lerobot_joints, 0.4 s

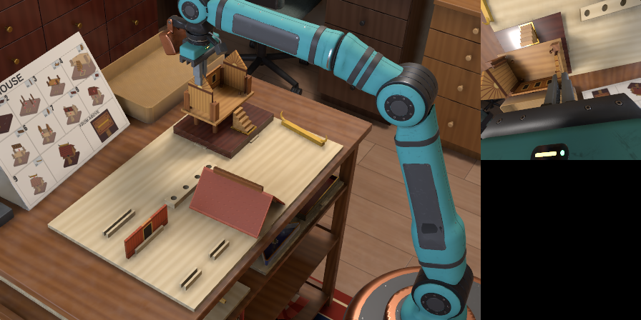R joints -7 16 70 0 95 8, 791 97 1071, 0 0 -100, 0 100 0, 5. Base. Camera -159 1347 2116, 42 -64 -64, -83 -56 2
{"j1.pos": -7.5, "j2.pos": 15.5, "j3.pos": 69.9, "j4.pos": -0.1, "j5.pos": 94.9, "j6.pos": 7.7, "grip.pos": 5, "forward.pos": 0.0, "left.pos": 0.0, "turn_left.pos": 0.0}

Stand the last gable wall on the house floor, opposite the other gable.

{"j1.pos": -7.5, "j2.pos": 15.3, "j3.pos": 71.5, "j4.pos": -0.1, "j5.pos": 93.5, "j6.pos": 7.7, "grip.pos": 0, "forward.pos": -0.1, "left.pos": -0.2, "turn_left.pos": 0.0}
